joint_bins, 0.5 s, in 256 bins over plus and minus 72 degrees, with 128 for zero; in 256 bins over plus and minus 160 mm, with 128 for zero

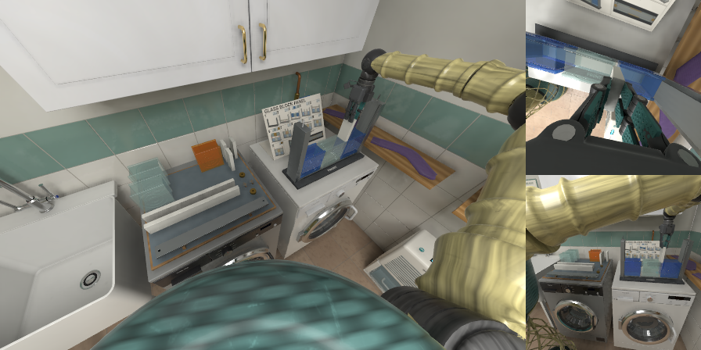R joints 117 55 55 74 -71 -83 -8, 842 -549 1146, 0 1 -100, 37 -93 -1, 19. Torso joints 746. Base. Head -8 48. Camera 128 -12 1593, 66 -9 -75, -14 -99 0

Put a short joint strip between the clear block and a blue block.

121 129 127 130 126 136 129 26 129 128 128 128 128 128
